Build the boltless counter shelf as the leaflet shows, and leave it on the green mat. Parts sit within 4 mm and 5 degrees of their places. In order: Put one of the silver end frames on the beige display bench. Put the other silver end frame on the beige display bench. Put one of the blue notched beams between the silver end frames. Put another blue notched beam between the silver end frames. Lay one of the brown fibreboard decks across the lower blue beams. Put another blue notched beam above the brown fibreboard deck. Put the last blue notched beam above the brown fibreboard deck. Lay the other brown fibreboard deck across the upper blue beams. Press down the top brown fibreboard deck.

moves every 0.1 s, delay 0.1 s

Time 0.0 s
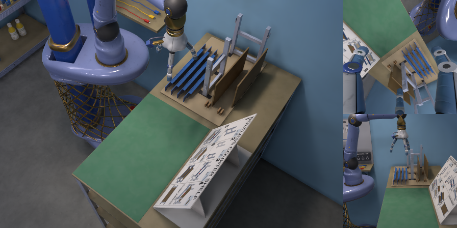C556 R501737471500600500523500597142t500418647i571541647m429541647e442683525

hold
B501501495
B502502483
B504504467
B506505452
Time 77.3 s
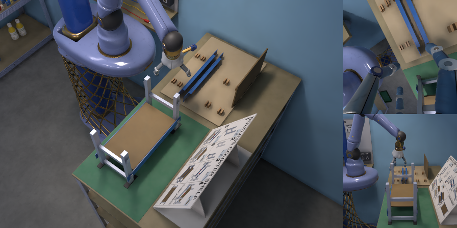C556 R503772495500594533496533406087t500492647i570526647m437537646e454666519

R538533537488467496500
R537532536489467495500
R534530534489467493500
R530528530490468492500
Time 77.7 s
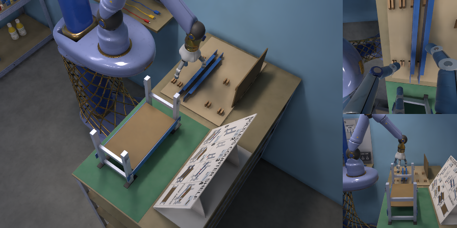C556 R518786510492598516544517412087t500492647i570526647m437537646e466670521

R523524523491471492500
R517520516493475493500
R510514509495482494500
R505509504497488496500
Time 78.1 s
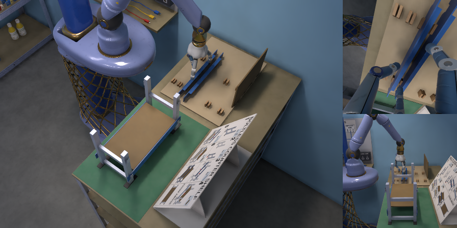C556 R528796518498600502576503435087t500492647i570526647m437537646e475673524

R501504500498494498500
R500501499499498499500
hold
hold
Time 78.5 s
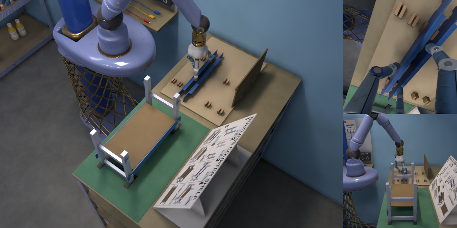C556 R529798518501600499581499441087t500492647i570526647m437537646e476674525

hold
Ri492509500m502499501
hold
hold
hold
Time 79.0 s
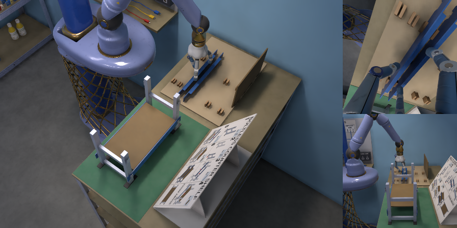C556 R529798518501600499581499441084t500492647i562534647m438536646e476674525

hold
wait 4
R500505500
R500511501
R500515501501500500500
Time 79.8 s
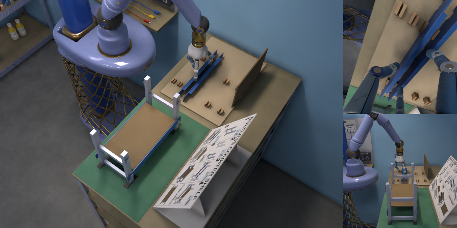C556 R529799518501600499581499441083t500492647i562535647m439536647e476674525

R499514500
R498513500
R498512501
R498511502
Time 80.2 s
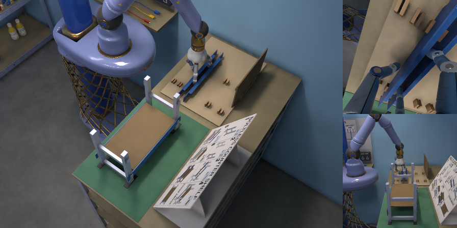C556 R528805519501600500581499441083t500492647i561535647m439536647e480677523

R497508502
R498504502
hold
Rm499499500
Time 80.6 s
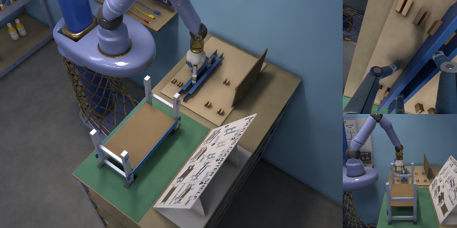C556 R528808519501600500581499441084t500492647i561536647m439536647e482678523

hold
Rt500510493i500499500m499498500
Rt500522483i500498500
Rt500521483m500497501
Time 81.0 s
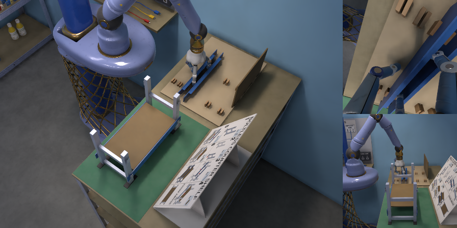C556 R528808519501600500581499441081t500497644i561536647m438536646e482678523

Rm501498501
Rt500508493m502498501
Rt500509492i499498500m503497501
Rt500509492i499497500m504496500
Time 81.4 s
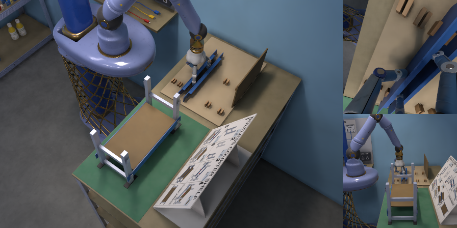C556 R527808519501600500581499441087t500510634i562536646m438536647e482678523

Rm504495500
Ri499495501m503494500
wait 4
R501500499
hold
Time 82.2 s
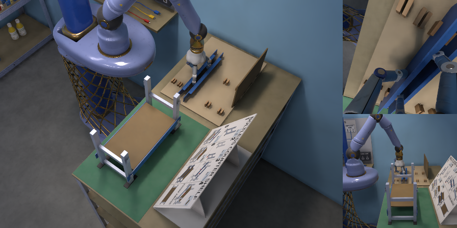C556 R527808519501600500581499441085t500511633i561536646m440536646e482678523

hold
hold
R500492499
R500483499500501500500
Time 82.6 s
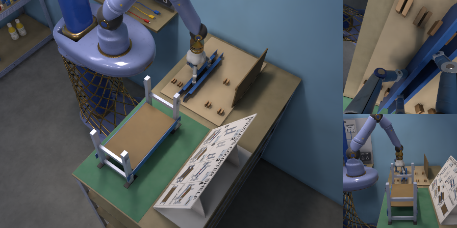C556 R527808519501600500581499441085t500511633i561536646m440536646e482678523

R500476495500506500500
R499472489500513500500
R496466478501522501500
R494461468502530502500
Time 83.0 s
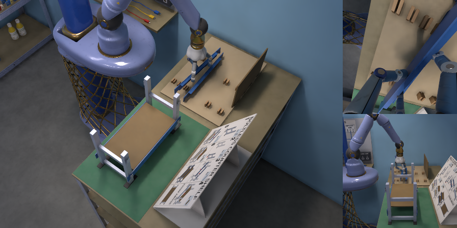C556 R527798516501600500573500431085t500511633i561536646m440536646e476674524

R493460462502534502500
R493460460502535501500
R492461460502536501500
R492463459503536501500
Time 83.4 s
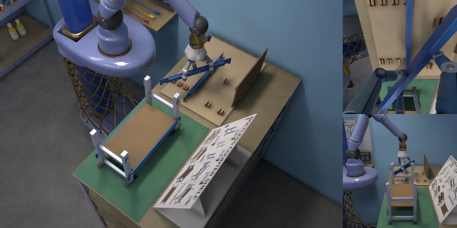C556 R524781501500600504532503405085t500511633i561536646m440535646e466669524

R492464459503536501500
R492464458502535501500
R492465458502535501500
R492465458502536500500
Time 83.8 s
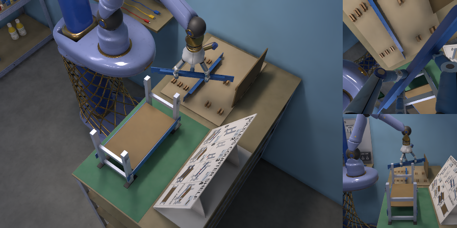C556 R520766484502600507480507402085t500511633i561536646m440535646e461667523

R492466457502536500500
R492467457501535500500
R491469455501535500500
R491471453501536499500
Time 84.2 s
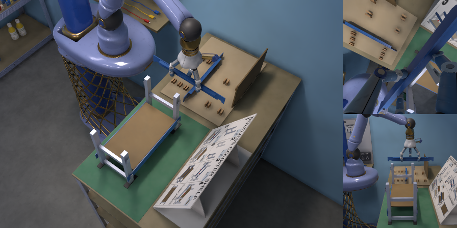C556 R517752466507599508434510426085t500511633i561536646m440535646e460668519

R490475450501536499500e504508480
R490481447500535499500e505511476
R487487445500535498500
R485493446499536498500
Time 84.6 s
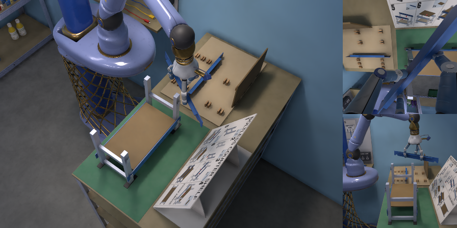C556 R513742444511599505406512469085t500511633i561536646m440535646e462671511

R482498447499536498500
R480502447499535498500
R477506448498535498500
R474510452498535498500
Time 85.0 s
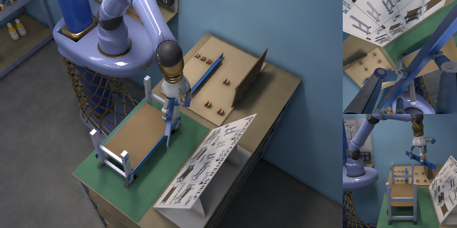C556 R505741422515599498403515520085t500511633i561536646m440535646e465678500

R473515462498530498500
R473519473498524498500
R478518488498515499500
R484514499499507500500
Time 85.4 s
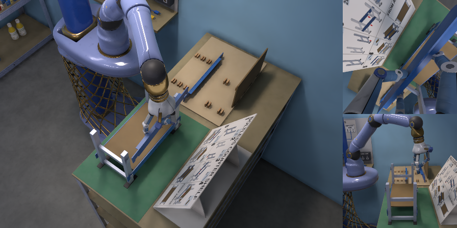C556 R494748407515598490419518556085t500511633i561536646m440535646e465684492

R492507503
hold
R500500500
hold
hold
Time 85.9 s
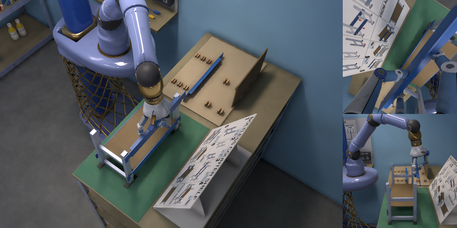C556 R491751407514598489421518559085t500511633i561536646m440535646e464682493

hold
hold
R499500501
hold
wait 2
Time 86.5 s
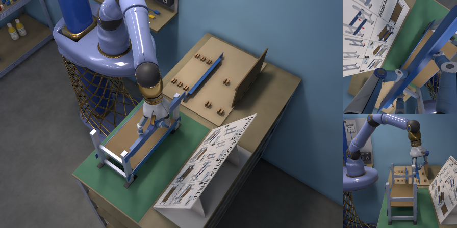C556 R490751407514598489421518559085t500511633i561536646m440535646e464682493

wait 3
R497503503502500504500
R495508505504499507500
R495511505504499506500
R494511504503500504500
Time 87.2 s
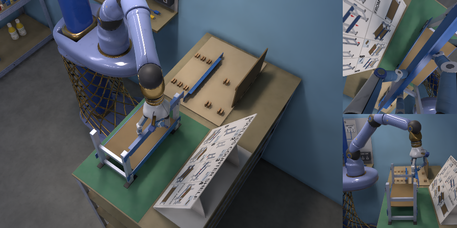C556 R489753409509599492420511559085t500511633i561536646m440535646e465683493

R496511504501500501500
R498511502
R500511501499500499500
R500511500498500498500
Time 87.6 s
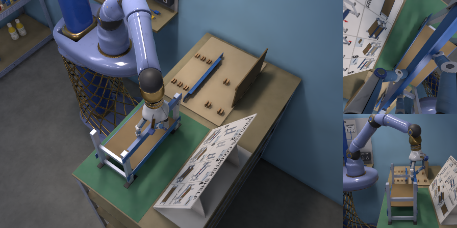C556 R488758410507600494420510559085t500511633i561536646m440535646e466684492

R500509500
R499507499
R499505499
hold
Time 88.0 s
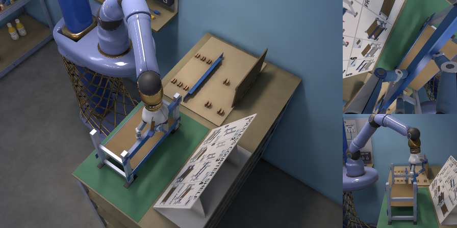C556 R488762410509599492420512558085t500511633i561536646m440535646e465684492

hold
hold
Rt500491507i504502501m496502501
Rt500475515i502501501m497501501
Rt500474515i501501502m499501502
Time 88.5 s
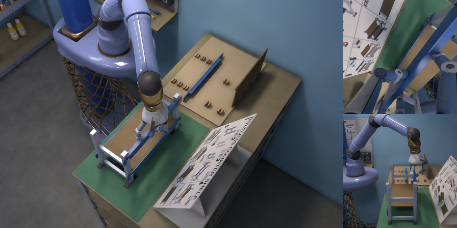C556 R488762410509599492420512559086t500510634i562536647m439536646e466684492

Rt500475511i503502500m497502500
Rt500497502i502501500m496502500
Rt500506498i502501499m497502499
Rt500510496
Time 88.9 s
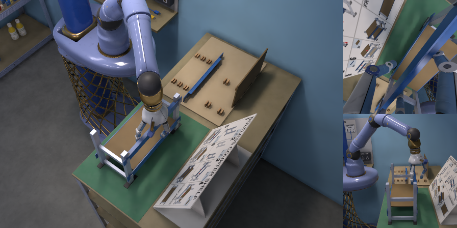C556 R487762410509599492420512559097t500482649i566539647m435538647e465684492

Rt500506497
Rt500503499
hold
Rt500501500
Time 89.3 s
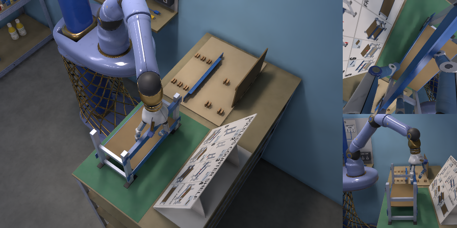C556 R488762410509599492420512558092t500493646i566539647m434539646e465684492

hold
R500498500
R498489502
R496480503500499500500
R497476505500492500500t500499500m499500500
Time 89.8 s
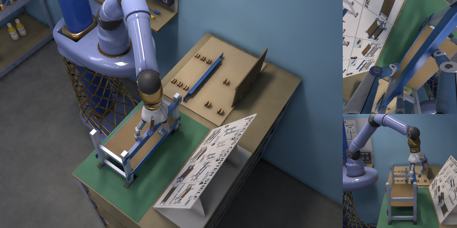C556 R487760410509599492420512558091t500493646i566539647m434539646e465683493

R499477507501483501500t500499501i501500500
R504480513501474501500
R508482521501469501500t500499501
R513484532501466501500
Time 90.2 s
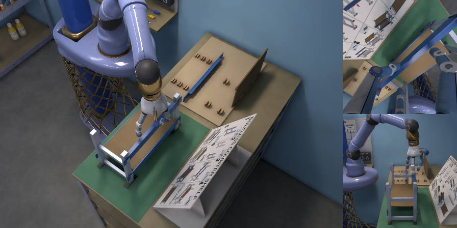C556 R488751414510599495407511534093t500492647i567539647m433539646e462680495

R517486540502466502500
R521488547501466502500
R523490552501466501500
R524493555501466501500
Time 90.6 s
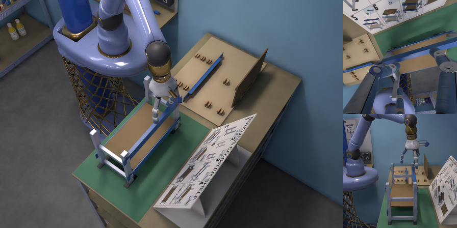C556 R495745432508600500401508485093t500492647i567539647m433539646e460674504

R525497555501466502500
R525504554501466502500
R524511553500466501500
R522519550500466501500
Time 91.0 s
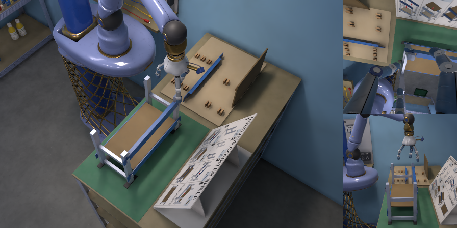C556 R505745455505600504420506440093t500492647i567539647m433539646e457668516

R521526548500466501500
R521533547500466500500
R521536545500466500500
R520537544500466500500
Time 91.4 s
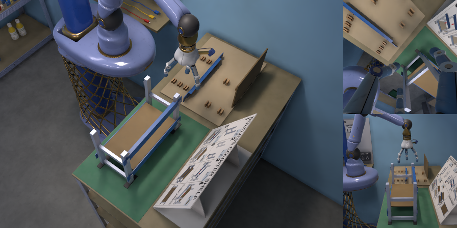C556 R515757475502600504459505409093t500492647i567539647m433539646e456666522

R521538543500467499500
R521539543499467499500
R520539542499467499500
R521539541499466499500
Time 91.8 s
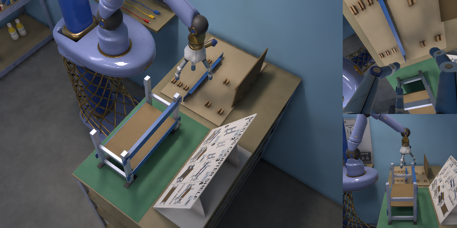C556 R523774493500600503507503400093t500492647i567539647m433539646e462668523

R520538539499466498500
R518535535499466498500
R516532529499467498500
R513526522499470499500
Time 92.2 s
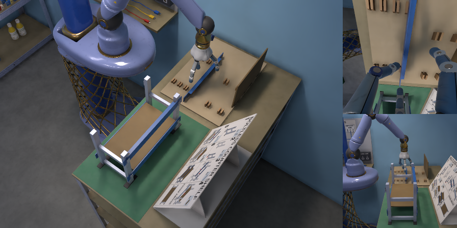C556 R532789508500600501554501416093t500492647i567539647m433539646e472672523

R509520515499475499500
R505513508499482498500
R503508503500487499500
R501503500
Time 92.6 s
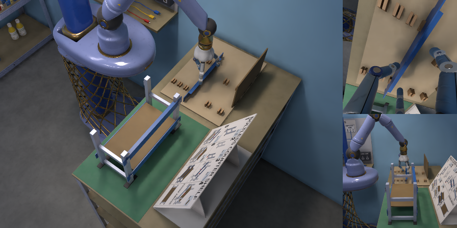C556 R535797514501600500579499438093t500492647i567539647m433539646e479676522

R500501500500498500500
hold
hold
Ri496497500m506496501
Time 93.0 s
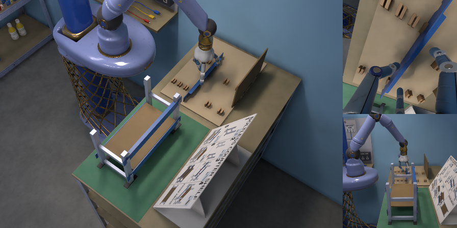C556 R535798514501600500581499441093t500492647i567539647m433539646e479677522

hold
Ri496497500m505497500
Ri497498500
Ri498499500
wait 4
R500505499
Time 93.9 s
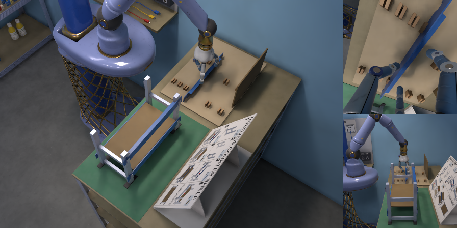C556 R535798514501600500581499441084t500492647i561535647m439536646e479677522

R500511499
R500514500
R500514500
R499513501
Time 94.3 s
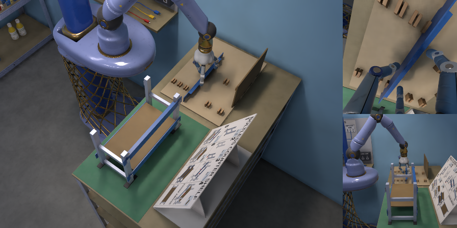C556 R535802514501600500581500441084t500492647i561535647m439536646e481678521

R498512501
R497511502
R497509502
hold
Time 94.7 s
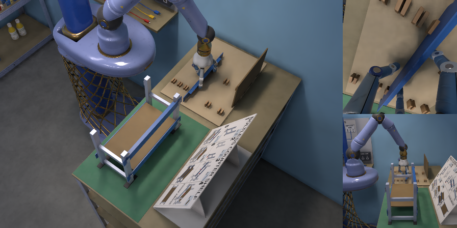C556 R535807514501600500581500441084t500492647i561535647m439536646e484681520

hold
R499500500
hold
Rt500511494m500499501
Rt500523482i500499499m500498501
Ri500498499
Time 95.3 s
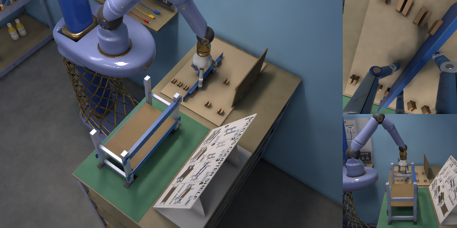C556 R534808514501600500581499441083t500494646i562536647m438536646e485681520

Rm501497501
Rt500508493
Rt500509493i500497501m502496500
Ri500497502m502495500
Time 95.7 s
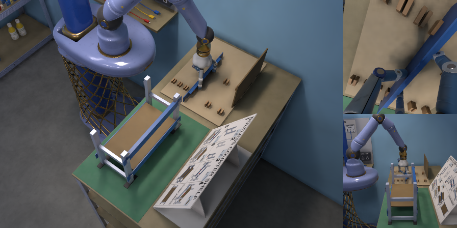C556 R534808514501600500581499441086t500510633i561536646m438536647e485681520

Ri499496503m502494499
hold
hold
hold
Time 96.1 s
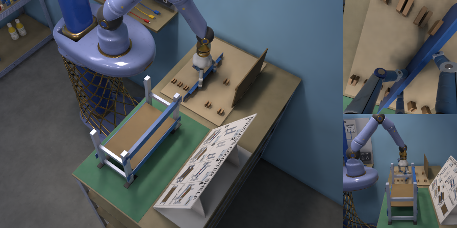C556 R534808514501600500581499441086t500511633i563537647m440536646e485681520

R500500500499500500500
R501500500
hold
hold
R500492499
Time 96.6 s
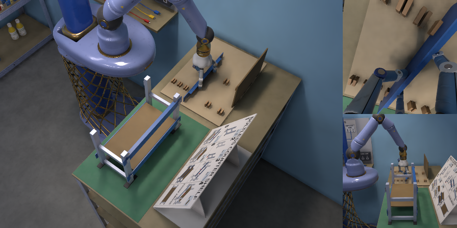C556 R534808514501600500581499441086t500511633i563537647m440535645e485681520

R500484499
R498477497e485489499
R494472494
R486464488
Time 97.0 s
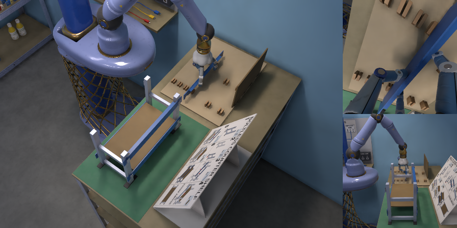C556 R534803514501600499581499442086t500511634i562537648m440535645e481678521

R478456482
R472453477501500501500
R469453475
R468453474501500502500
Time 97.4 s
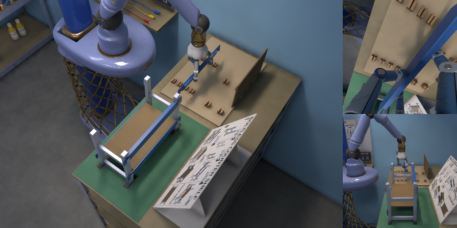C556 R526786507501600500581499441086t500511634i562537648m440535645e466669522

R467454474
R466455472501500502500
R465456471501501502500
R464458470501501503500
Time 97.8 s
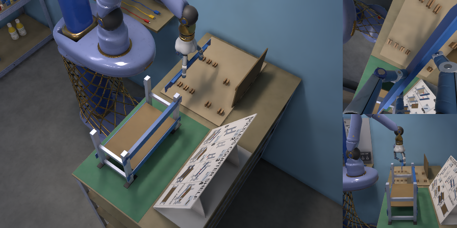C556 R512767496500600501581500442086t500511634i562537648m440535645e450663529

R463460469501500503500
R462463468502500503500
R459467466502501504500
R456475464502501504500
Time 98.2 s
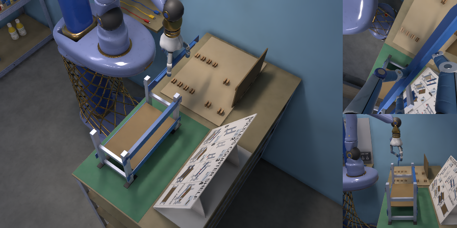C556 R496750484498600503581503441086t500511634i562537648m440535645e441661534

R453483463502500504500
R451491463
R450496462501500503500
R449501462
